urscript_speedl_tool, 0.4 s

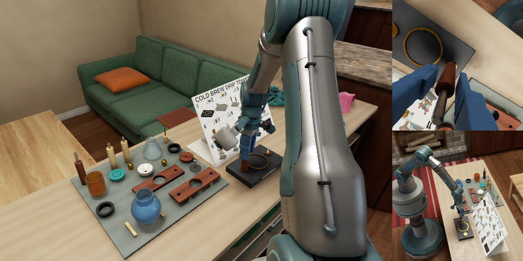R 176 595 716, -1 100 0, -54 0 -84, 34. Base. Camera 713, 0 56 83, 100 0 0

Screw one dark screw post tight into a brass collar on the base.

speedl(in_tool([0.029, -0.014, -0.001, -0.01, 0.00, -2.13]), a=5)
rq_move(160)
set_base([0.000, 0.000, 0.000])
